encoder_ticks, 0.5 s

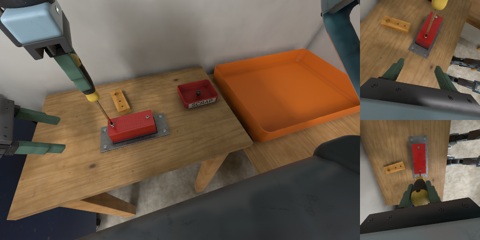R joints 158 -8 -110 66 135 -87 146, 477 92 219, -1 -2 -100, -99 -17 2, 31. L joints 137 69 -102 123 111 -58 -24, 450 205 108, 15 -55 -82, -96 -27 0, 80. Torso joints 368. Base. Camera 197 -22 400, 56 -17 -81, -30 -96 0
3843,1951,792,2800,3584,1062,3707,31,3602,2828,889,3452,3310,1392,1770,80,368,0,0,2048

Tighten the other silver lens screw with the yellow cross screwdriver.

3776,1973,916,2801,3458,994,3439,0,3603,2829,890,3453,3311,1391,1770,80,368,0,0,2048
